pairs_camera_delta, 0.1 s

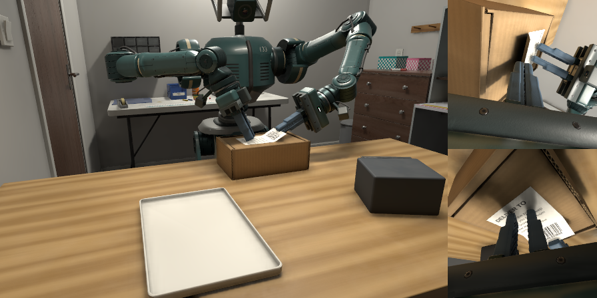R 64 -37 795, 46 88 15, 22 -28 93, 14. L 152 -53 816, -83 54 -11, -47 -80 -37, 0. Base. Camera 288, -2 -96 -29

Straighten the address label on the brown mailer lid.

R: position x=+0 y=+4 z=+1 rotation rx=+0.3 ry=-0.1 rz=+0.2 | L: position x=+0 y=+0 z=+0 rotation rx=+0.3 ry=+0.0 rz=+0.1 | base forward=+0 left=+0 turn_left=+0.0
